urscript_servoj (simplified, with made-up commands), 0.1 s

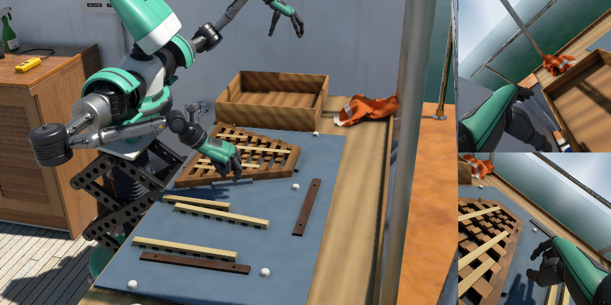R joints 99 96 -80 128 85 -53 25, 476 -304 923, 6 14 -99, 98 20 8, 2, tips 16 35 125, 21 68 125, 6 34 76, -12 69 122, -19 33 63. L joints 58 83 0 99 84 -98 9, 462 473 1101, 0 0 -100, -100 0 0, 96, tips 15 12 123, 21 -106 124, 4 -106 125, -12 -107 122, -28 -104 102. Torso joints 164. Base. Camera 923 -1483 1677, -31 82 -48, 95 32 -6
right: servoj([1.7347, 1.6802, -1.4002, 2.2303, 1.4749, -0.9235, 0.4396])
right: rq_move(250)
right: set_thumb([0.016, 0.035, 0.125])
right: set_index([0.021, 0.068, 0.125])
right: set_middle([0.006, 0.034, 0.076])
right: set_ring([-0.012, 0.069, 0.122])
right: set_little([-0.019, 0.033, 0.063])
left: servoj([1.0042, 1.4404, -0.0044, 1.7288, 1.4626, -1.7142, 0.1610])
left: rq_move(0)
left: set_thumb([0.015, 0.012, 0.123])
left: set_index([0.021, -0.106, 0.124])
left: set_middle([0.004, -0.106, 0.125])
left: set_ring([-0.012, -0.107, 0.122])
left: set_little([-0.028, -0.104, 0.102])
set_torso([0.164])
set_base([0.000, 0.000, 0.0000])

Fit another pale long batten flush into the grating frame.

right: servoj([1.7235, 1.6866, -1.3831, 2.2614, 1.3395, -0.9773, 0.6655])
right: set_thumb([0.017, 0.034, 0.125])
set_base([0.000, 0.000, 0.0001])
